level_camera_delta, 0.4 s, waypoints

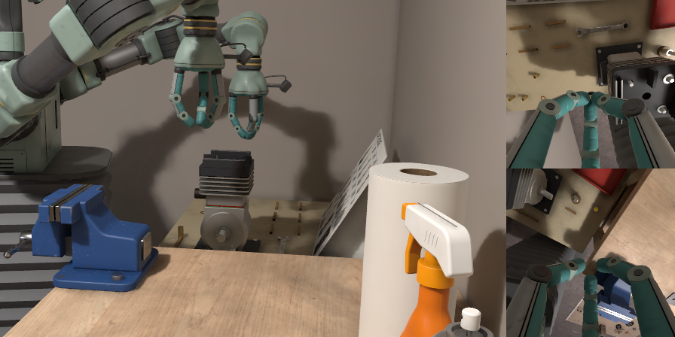R -95 145 1118, 0 100 0, -10 0 -100, 16, tips 0 -16 147, 14 9 147, -14 8 146. L -7 218 1463, 1 100 1, 30 1 -95, 3, tips 0 10 147, 9 -5 147, -7 -4 147. Base. Camera 494, 1 21 98, 100 -3 0

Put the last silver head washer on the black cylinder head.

R500500500500500500499t500500500i500500500m500500500 L491517430501546501497t500490495i488507493m512507493 B500500500
